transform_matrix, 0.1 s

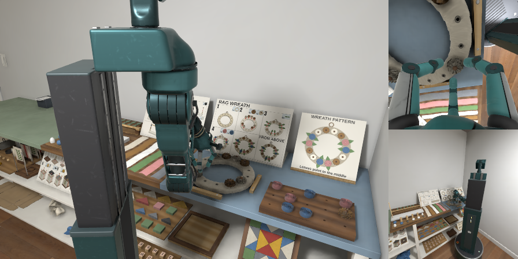R 180 388 947, 0 0 -100, -94 -33 0, 48, tips 0 -31 152, 28 16 152, -28 16 152. Base. Camera 119 -634 1535, 3 93 -38, 100 -3 0
matrix: 0.332 -0.943 0.000 0.180 -0.943 -0.332 0.000 0.388 0.000 0.000 -1.000 0.947; gripper: 0.048; thumb: 0.000 -0.031 0.152; index: 0.028 0.016 0.152; middle: -0.028 0.016 0.152
base: 0.000 0.000 0.000

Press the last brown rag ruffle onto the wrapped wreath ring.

matrix: 0.299 -0.954 0.000 0.226 -0.954 -0.299 0.000 0.364 0.000 0.000 -1.000 0.953; gripper: 0.051; thumb: 0.000 -0.034 0.152; index: 0.029 0.017 0.152; middle: -0.029 0.017 0.152
